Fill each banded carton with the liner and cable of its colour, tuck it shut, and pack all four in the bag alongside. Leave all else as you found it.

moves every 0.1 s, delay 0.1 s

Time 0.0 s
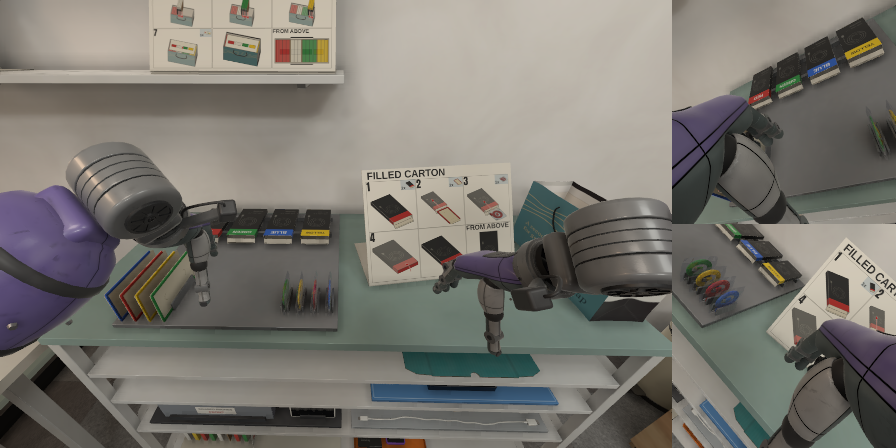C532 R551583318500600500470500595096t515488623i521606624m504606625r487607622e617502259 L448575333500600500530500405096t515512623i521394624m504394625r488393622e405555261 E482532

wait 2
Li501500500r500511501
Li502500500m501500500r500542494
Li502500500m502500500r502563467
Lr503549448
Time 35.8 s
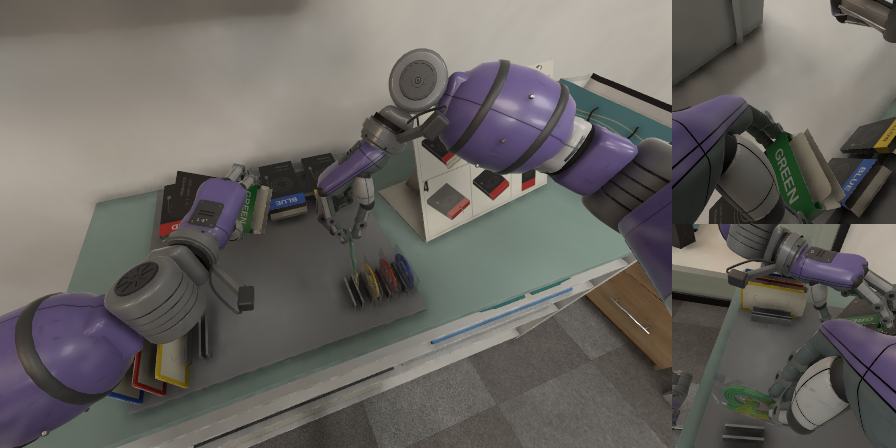C550 R507581316511593464401511498004t515536624i523555626m507555625r490543556e589549303 L461584332495573569481567428082t515501625i524405626m506404626r490456556e398570236 E481549

R498499504496517492500
R498499504496517493500
R498498504496517493500
R498498504496516492500
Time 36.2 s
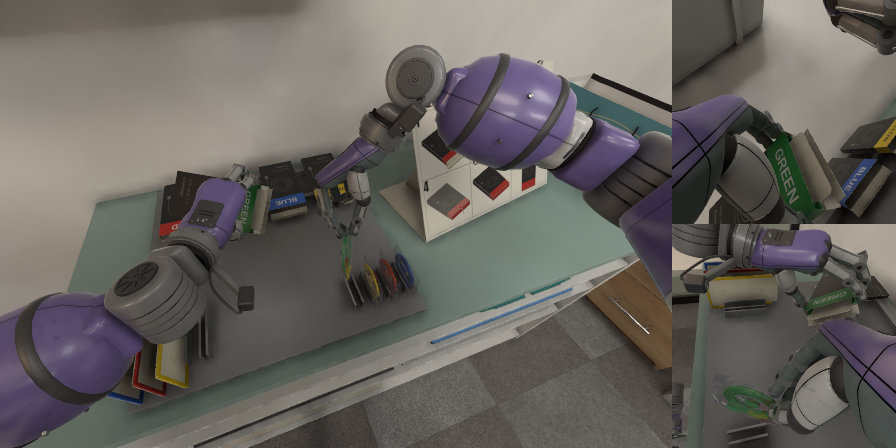C550 R506581318511589456405523522004t515536624i523555626m507555625r490543556e589548304 L461584332495573569481567428082t515501625i524405626m506404626r490456556e398570236 E481549

R498499505496516492500
R498499505496517493500
R498498504497517493500t502517494m499493497e498492503
R498498504497517492500
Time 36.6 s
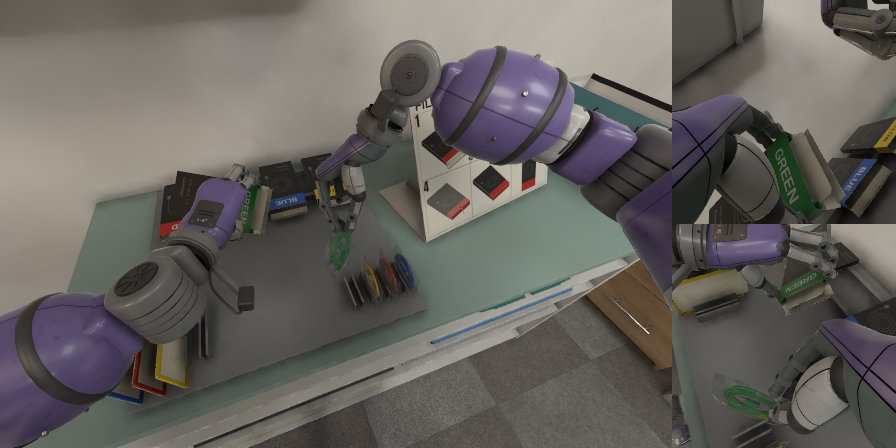C550 R505580319509585448416535543004t515536624i523555626m507555625r490543556e588546305 L461584332495573568481567428082t515501625i524405626m506404626r490456556e398570236 E481549

R498499504496517492500
R498499504496517492500 Lt502481500i499510501
R499498505496517492500
R499498505496517493500
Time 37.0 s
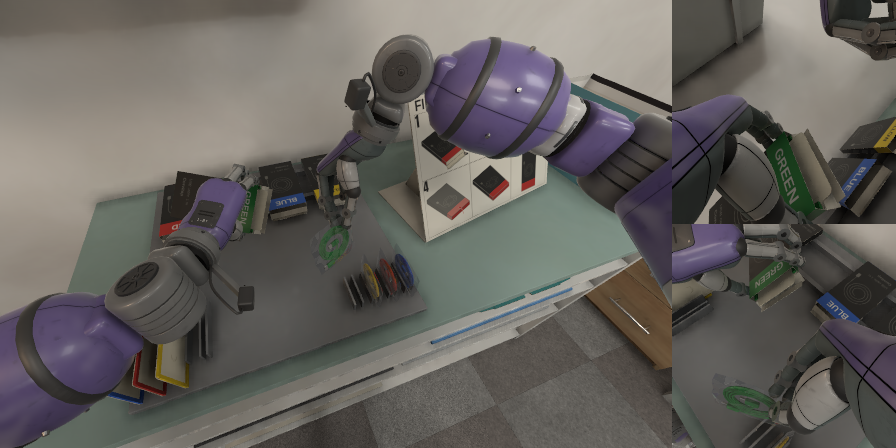C550 R504579321504581441434547559004t515536624i523555626m506555625r490543556e586544307 L461584332495573568481567428081t515501625i524404626m506404626r490456556e398570236 E481549

R499499504496517493500
R498499504496517492500
R498498504496517492500
R498498504496517492500
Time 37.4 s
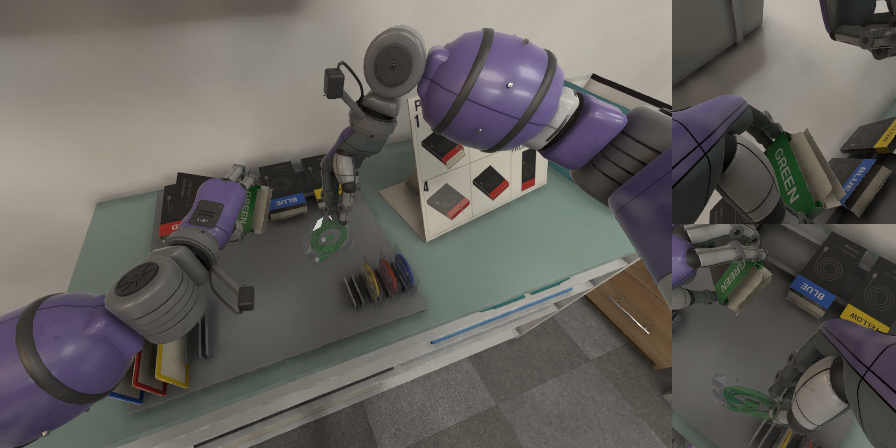C550 R503578322497577436456557570004t515536624i523555626m506555625r490543556e584543308 L461584332495573568481567428081t516501624i524404626m506404626r490456556e398570236 E481549

R499499504496517492500 Lt500481501
R499499504496516492500
R499498504496516493500
R498498503496517493500
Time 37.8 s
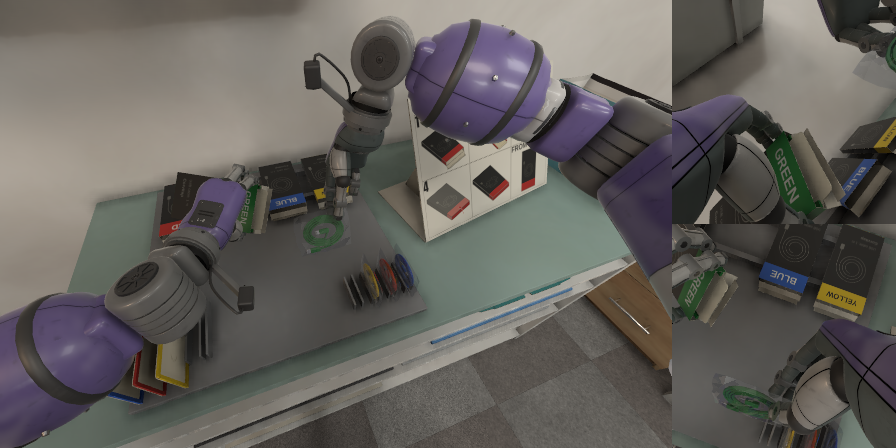C550 R502578324490574433482565574004t515536624i523555626m506555625r490543556e580541310 L461584332495573568481567428081t516501624i524404626m506404626r490456556e398570236 E481549

R499498503496517492500e493493504
R499499504496517492500
R498499504496516493500
R496499504496515493500
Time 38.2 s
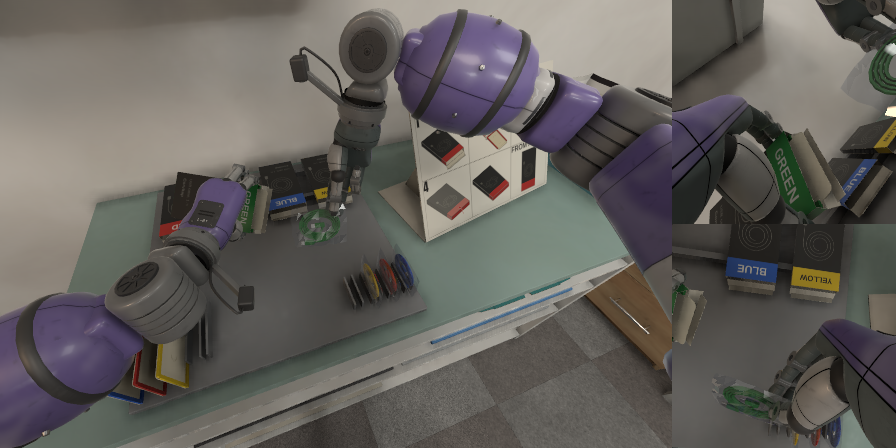C550 R501577326480571432508570571004t515536624i523555626m506555625r490543556e577539312 L461584332495573569481567428081t516501625i524404626m506404626r490456556e398570236 E481549

R492498504497513494500
R488499505498509495500 Lt499481500
R485500505499506497500
R484500505499503499500
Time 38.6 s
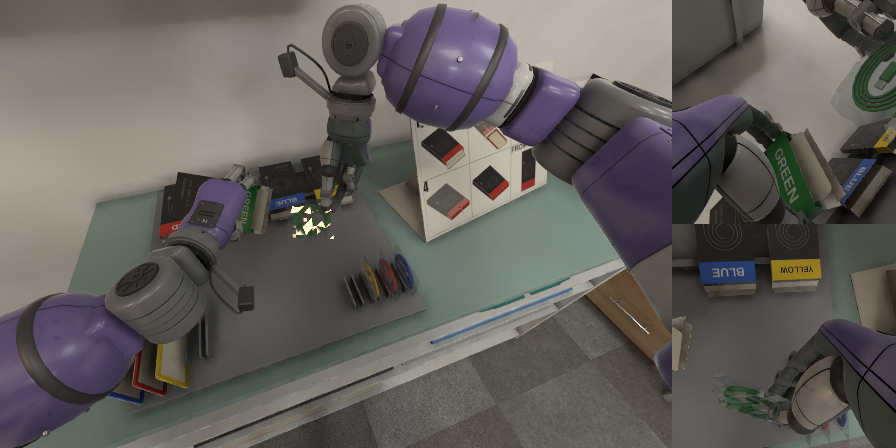C550 R498576328474570433527572564004t515536624i523555626m506555625r490543556e572538314 L461584332495573568481567428081t516501625i524404626m506404626r490456556e398570236 E481549

R486500504500501500500
R490500503
hold
hold
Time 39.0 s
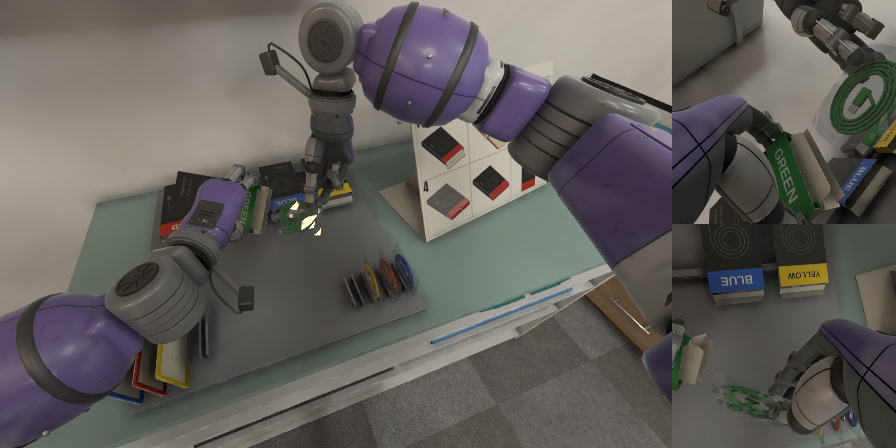C550 R492576330473570434530572563004t515536624i523555626m506555625r490543556e566538315 L461584332495573568481567428081t515501624i524404626m506404626r490456556e398570236 E481549

hold
R496500500499502500500t501517494i499490496
R493499501499504499500
R491501502499504499500
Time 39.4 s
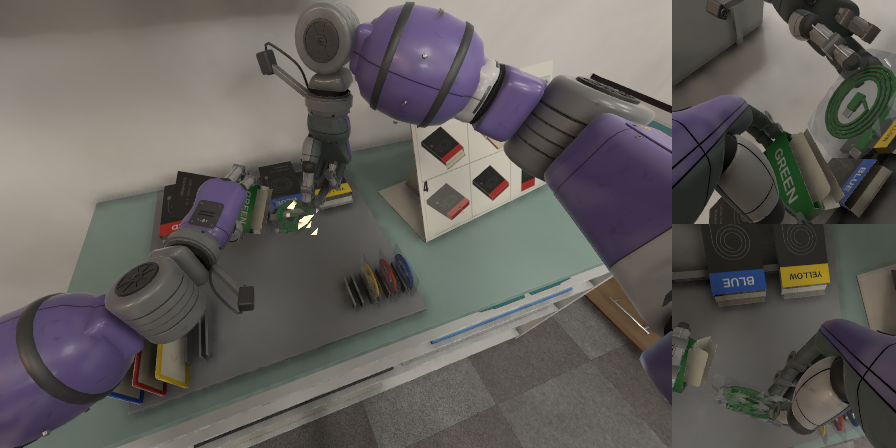C550 R490576330472569434531572562004t515536624i524554626m506556625r490543556e565538316 L461584332495573569481567428081t515501624i524404626m506404626r490456556e398570236 E481549

R492503504499503499500
R492504505
R493503505 Lt501481501
R493502504500499501500
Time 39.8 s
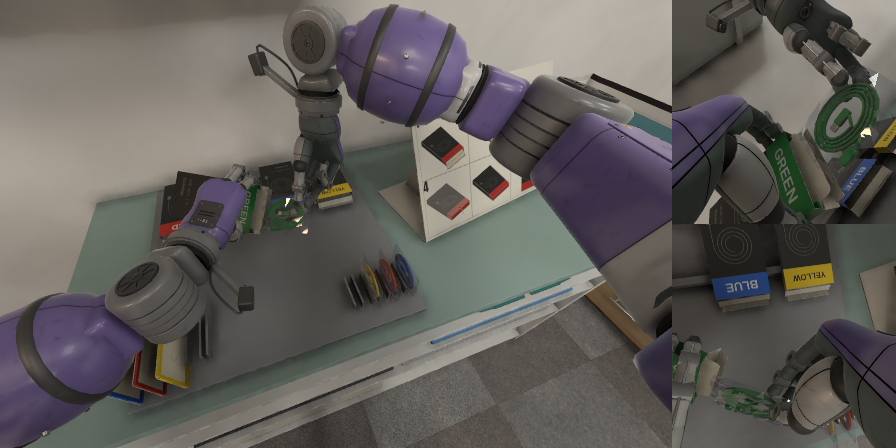C550 R487577331470569434534572560004t515536624i524554626m506556625r490543556e561538316 L461584332495573568481567428081t515501624i524404626m506404626r490456556e398570236 E481549

R493500504
R495499505500499502500
R498498504
R500499502501501503500
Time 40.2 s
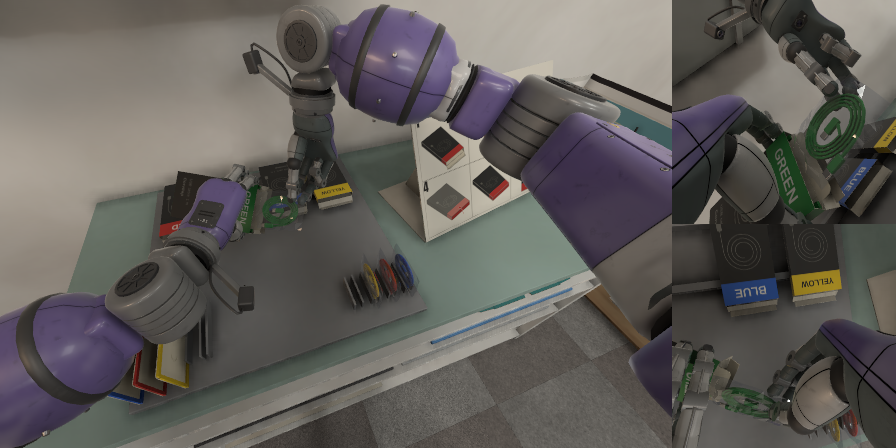C550 R485577333470568433532573560004t515536624i524554626m506556625r490543556e558538317 L461584332495573568481567428081t515501624i524404626m506404626r490456556e398570236 E481549

R501500500502503505500
R501502498502505507500
R500504497502506507500
R498505497502506507500
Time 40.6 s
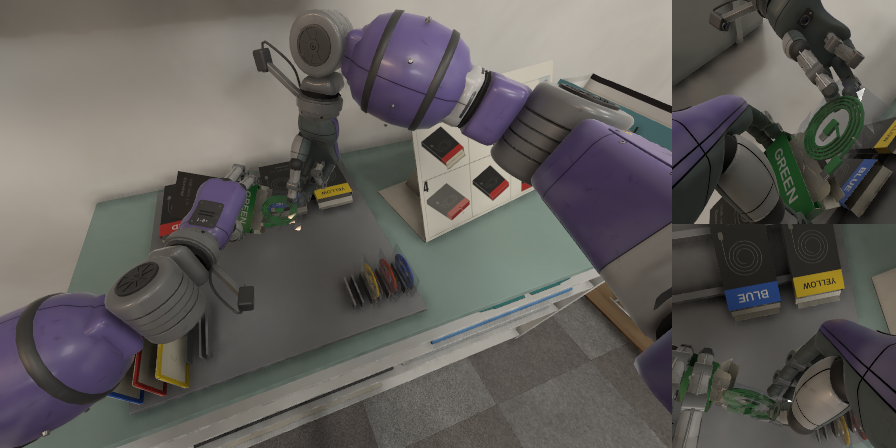C550 R484578333461567437529574560004t515536624i524554626m506556625r490543556e562540316 L461584332495573569481567428081t515501624i524404626m506404626r490456556e398570236 E481549

R497504498502504507500
R494503500501502505500
R491502501500500503500t503518493e497499501
R487502503500499502500
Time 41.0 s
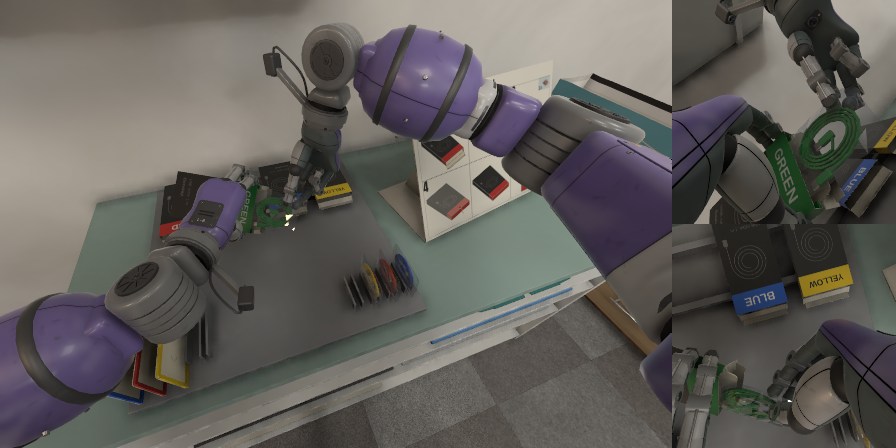C550 R482580333453565440527575561004t515536624i524554626m506556625r490543556e566543315 L461584332495573569481567428081t515501624i524404626m506404626r490456556e398570236 E481549

R485501504
R486501503
R490501502501499500500 Lt502481501i499511501m500508499
R495501501
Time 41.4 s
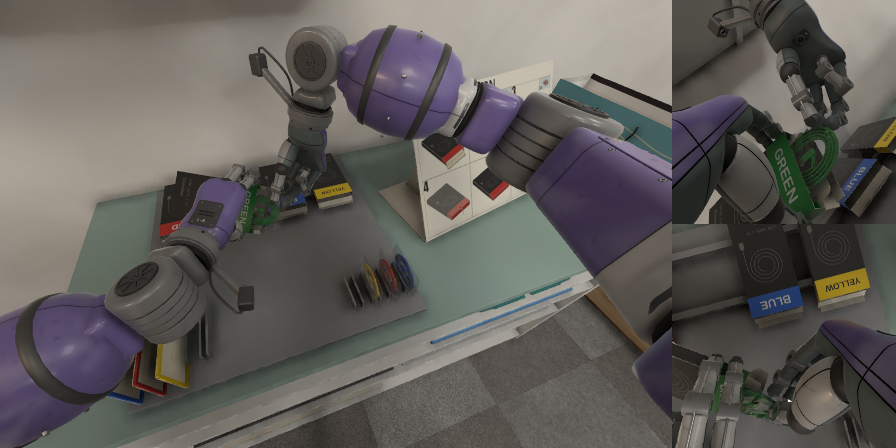C550 R477580334453564440525575561004t515536624i524554626m506556625r490543556e561542316 L461584332495573568481567428081t515501624i524404626m506404626r490456556e398570236 E481549

hold
hold
hold
Rt501513496i498492497m500494498
Rt500504499i499497499m500498499
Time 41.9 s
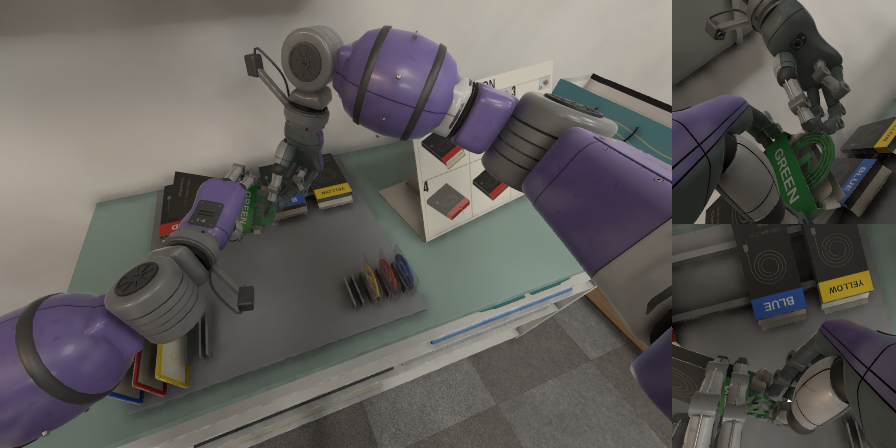C550 R476580334454565440525575562004t515536624i524554626m506556625r490543556e560542316 L461584332495573568481567428081t516501625i523405626m506405625r490456556e398570236 E481549

Rt500499500i500501500m500501500
Rt500499500i500502500
Rt500499500i500502500m500502500
Rt500498500i500502500m500503500
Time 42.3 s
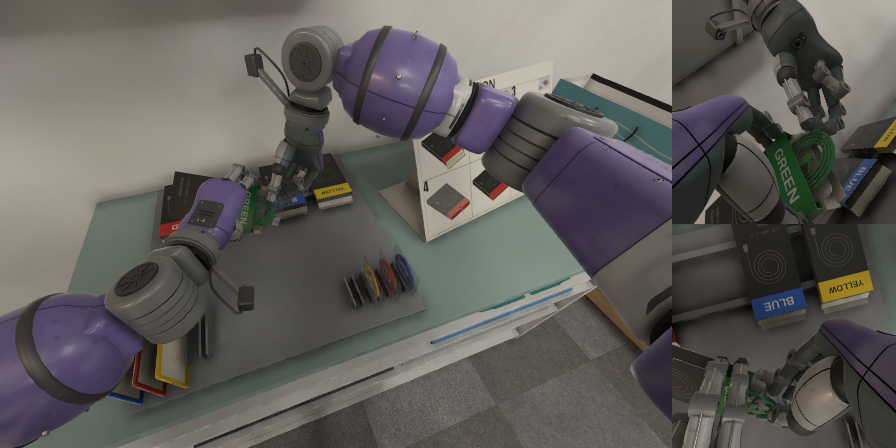C550 R476580334454565440525575562008t515534624i524556626m506557625r490543556e560542316 L461584332495573569481567428081t516501625i523405626m506405625r490456556e398570236 E481549

Rt500495500i500507500m500506500r500499502
Rt500494500i500511499m500507500r500499505
Rt500496500r500499505
Ri499504500r500499505
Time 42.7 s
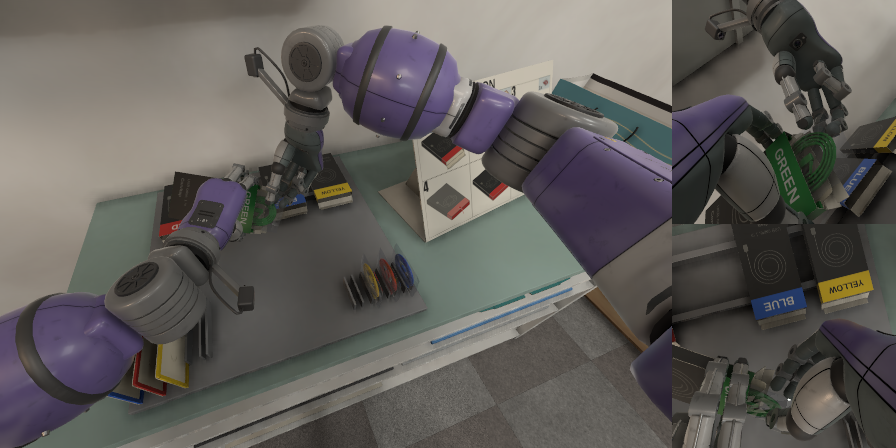C550 R476580334454565440525575562020t515529624i524565625m506564625r490542559e560542316 L461584332495573568481567428081t516501625i523405626m506405625r490456556e398570236 E481549

Ri499500501r500499505 Lt500480501i500510501m500507500
R504500499r500499504
R509500498i500498500r500499503
R517499496
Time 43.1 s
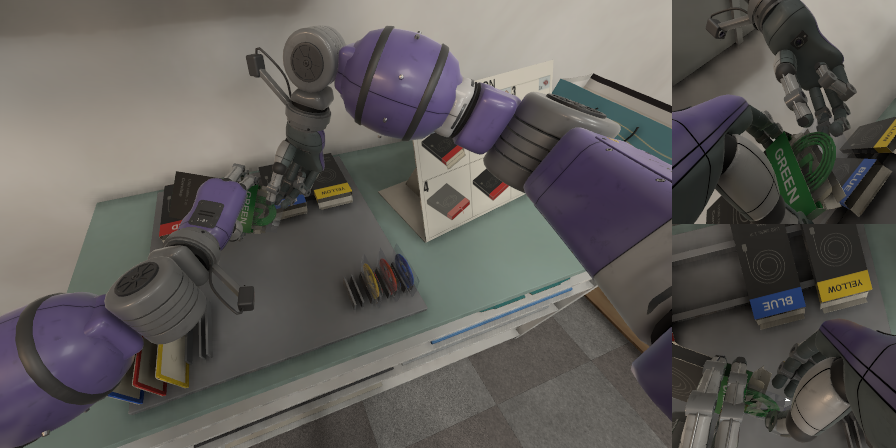C550 R477580334453565440525575562023t515528624i523566626m506565625r490541565e561542316 L461584332495573569481567428081t516501625i524405626m506404625r490456556e398570236 E481549

R521499494
R519500494
R512500496t500498500i500503500m500503500
R505499501500502503500t500497500 L499499502500499500500
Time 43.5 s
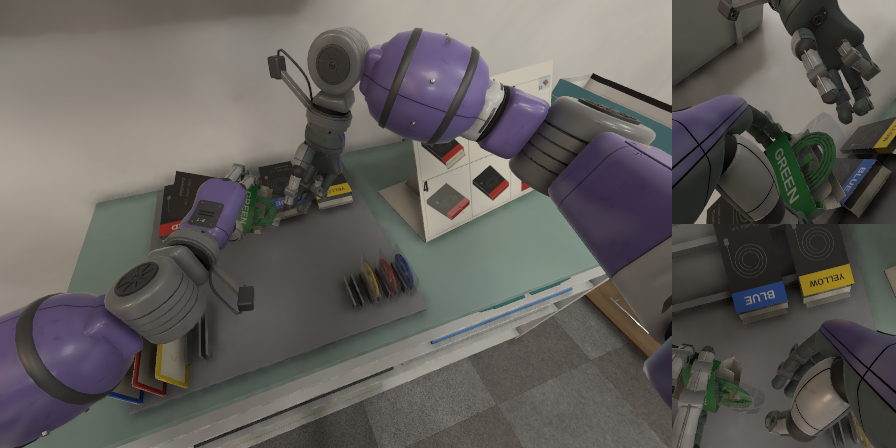C550 R484580332453565440525575562022t515528624i524565625m506565625r490540566e568543314 L461584332495573569481567428081t516501625i524405626m506404625r490456556e398570236 E481549

R501497507501505506500 L499497503500497500500
R499496511501508510500 L499493506500495501500
R498495514502510513500 L498490508499493501500
R498495516502511514500 L497488510498491501500
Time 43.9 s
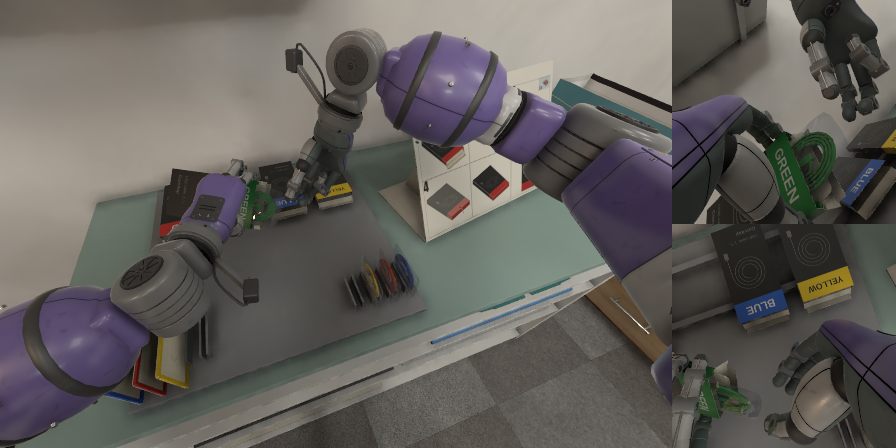C550 R484579335442560445522576561028t515525624i524568625m506568625r490540566e573544312 L461582334491573568485566427081t516501625i524405626m506404625r490456556e399571238 E481549

R497495516502511514500 L496486511498489500500
R497495516503512515500 L496485511499489500500
R497495516503512515500 L497485511499489501500e512497522
R497495516502512515500 L497485511499489501500
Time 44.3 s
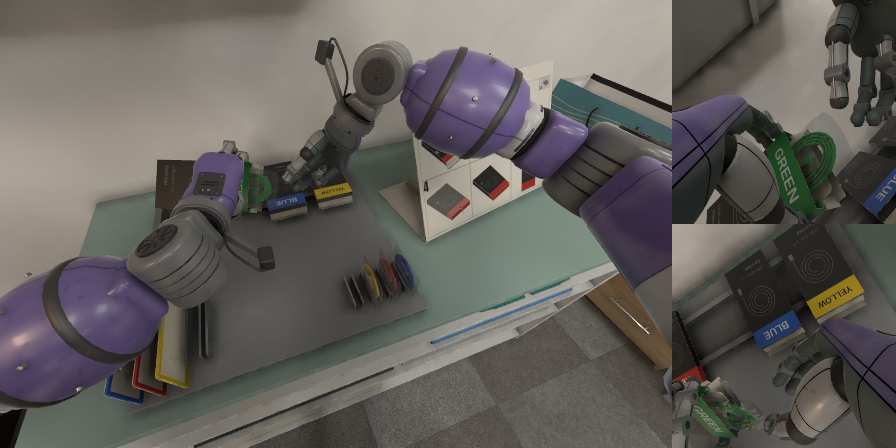C550 R482576342422548459515578561028t515525624i524568625m506568625r490540566e579548309 L459576338481574564496565424081t515501625i524405626m506404625r490456556e404571246 E481549

R497496516502512515500 L496485512499489501500
R497496515503511514500e511506492 L496486512498490501500t499481501
R497495515503511514500 L496486512498489501500
R496495515502511514500 L497486511499490501500
